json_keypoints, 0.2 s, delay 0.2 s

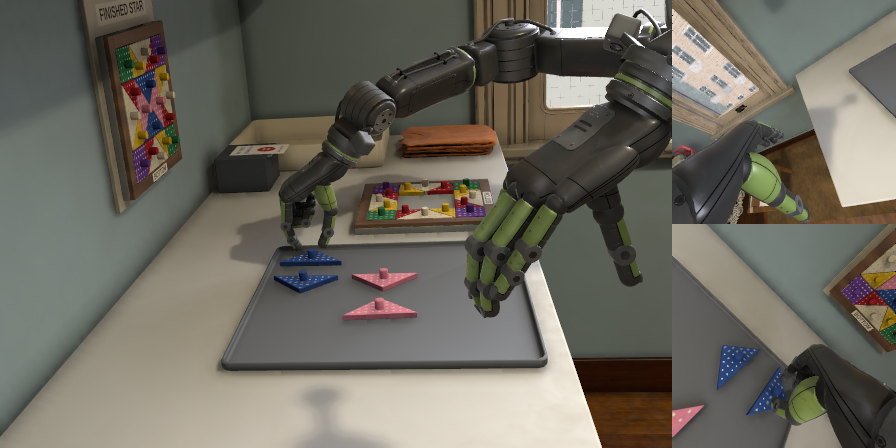R 652 -287 799, 0 0 -100, 100 -6 0, 12, tips 15 28 124, 15 66 126, 6 43 74, -10 40 66, -21 39 59. L 498 317 971, 0 0 -100, -100 0 0, 96, tips 15 12 123, 21 -106 124, 4 -106 125, -13 -107 122, -28 -104 102. Base. Camera 709 846 1223, -8 -94 -33, -99 11 -8
{"right": {"points": [651.8, -286.3, 919.5, 635.9, -285.8, 799.5, 667.9, -287.7, 799.5], "thumb": [15.0, 27.6, 124.3], "index": [15.2, 66.2, 125.6], "middle": [6.2, 43.0, 74.3], "ring": [-9.6, 40.2, 66.3], "little": [-21.1, 39.4, 59.3]}, "left": {"points": [498.0, 316.7, 1091.0, 439.8, 316.5, 971.1, 555.8, 316.6, 970.9], "thumb": [15.0, 12.0, 123.1], "index": [21.1, -105.6, 124.2], "middle": [4.0, -106.2, 125.3], "ring": [-12.6, -106.9, 121.5], "little": [-28.1, -104.4, 102.2]}, "base": [0.0, 0.0, 0.000]}

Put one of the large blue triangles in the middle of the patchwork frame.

{"right": {"points": [651.8, -286.1, 908.4, 641.4, -286.0, 788.4, 662.2, -287.2, 788.4], "thumb": [15.1, 34.5, 124.3], "index": [16.3, 56.4, 125.7], "middle": [6.3, 43.3, 74.0], "ring": [-9.6, 40.3, 66.4], "little": [-21.4, 39.9, 58.7]}, "left": {"points": [498.1, 316.5, 1090.9, 439.9, 316.3, 971.0, 555.9, 316.4, 970.9]}}
